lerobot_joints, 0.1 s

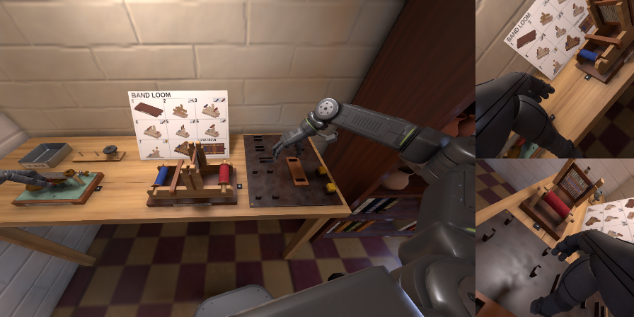R joints 85 68 -90 91 120 -66 -63, 499 -306 115, 0 -1 -100, 22 98 -1, 67, tips 13 -1 104, 20 79 105, 5 80 105, -8 34 56, -17 33 50. L joints 132 100 -110 122 96 -74 0, 401 380 237, 0 0 -100, -91 42 0, 81, tips 13 10 103, 18 -89 104, 3 -90 105, -11 -90 102, -24 -88 86. Torso joints 697. Base. Head -14 46. Camera 131 -20 541, 67 -17 -72, -25 -97 0
{"right_j1.pos": 85.0, "right_j2.pos": 68.5, "right_j3.pos": -90.0, "right_j4.pos": 90.7, "right_j5.pos": 120.2, "right_j6.pos": -66.1, "right_j7.pos": -63.3, "right_grip.pos": 84, "right_thumb_x.pos": 12.9, "right_thumb_y.pos": -0.5, "right_thumb_z.pos": 104.1, "right_index_x.pos": 20.2, "right_index_y.pos": 79.3, "right_index_z.pos": 105.0, "right_middle_x.pos": 4.9, "right_middle_y.pos": 79.6, "right_middle_z.pos": 105.1, "right_ring_x.pos": -8.3, "right_ring_y.pos": 34.0, "right_ring_z.pos": 55.6, "right_little_x.pos": -17.3, "right_little_y.pos": 32.6, "right_little_z.pos": 50.0, "left_j1.pos": 131.9, "left_j2.pos": 99.5, "left_j3.pos": -110.3, "left_j4.pos": 121.7, "left_j5.pos": 96.1, "left_j6.pos": -74.4, "left_j7.pos": -0.4, "left_grip.pos": 100, "left_thumb_x.pos": 12.6, "left_thumb_y.pos": 10.4, "left_thumb_z.pos": 103.3, "left_index_x.pos": 17.7, "left_index_y.pos": -89.1, "left_index_z.pos": 104.2, "left_middle_x.pos": 3.3, "left_middle_y.pos": -89.5, "left_middle_z.pos": 105.2, "left_ring_x.pos": -10.5, "left_ring_y.pos": -90.1, "left_ring_z.pos": 102.1, "left_little_x.pos": -23.7, "left_little_y.pos": -87.9, "left_little_z.pos": 85.7, "t1.pos": 697.5, "forward.pos": 0.0, "left.pos": 0.0, "turn_left.pos": 0.0, "pan.pos": -14.3, "tilt.pos": 45.8}

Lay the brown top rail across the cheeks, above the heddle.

{"right_j1.pos": 82.3, "right_j2.pos": 70.4, "right_j3.pos": -92.7, "right_j4.pos": 82.5, "right_j5.pos": 124.6, "right_j6.pos": -67.1, "right_j7.pos": -75.8, "right_grip.pos": 84, "right_thumb_x.pos": 13.0, "right_thumb_y.pos": -0.7, "right_thumb_z.pos": 104.0, "right_index_x.pos": 20.3, "right_index_y.pos": 79.5, "right_index_z.pos": 104.9, "right_middle_x.pos": 4.8, "right_middle_y.pos": 79.6, "right_middle_z.pos": 105.1, "right_ring_x.pos": -7.7, "right_ring_y.pos": 34.0, "right_ring_z.pos": 55.6, "right_little_x.pos": -17.0, "right_little_y.pos": 32.6, "right_little_z.pos": 50.2, "left_j1.pos": 131.9, "left_j2.pos": 99.4, "left_j3.pos": -110.2, "left_j4.pos": 121.6, "left_j5.pos": 96.1, "left_j6.pos": -74.5, "left_j7.pos": -0.3, "left_grip.pos": 100, "left_thumb_x.pos": 12.6, "left_thumb_y.pos": 10.4, "left_thumb_z.pos": 103.3, "left_index_x.pos": 17.7, "left_index_y.pos": -89.1, "left_index_z.pos": 104.2, "left_middle_x.pos": 3.3, "left_middle_y.pos": -89.5, "left_middle_z.pos": 105.2, "left_ring_x.pos": -10.5, "left_ring_y.pos": -90.1, "left_ring_z.pos": 102.1, "left_little_x.pos": -23.7, "left_little_y.pos": -87.9, "left_little_z.pos": 85.7, "t1.pos": 696.4, "forward.pos": 0.0, "left.pos": -0.1, "turn_left.pos": 0.0, "pan.pos": -14.2, "tilt.pos": 45.8}
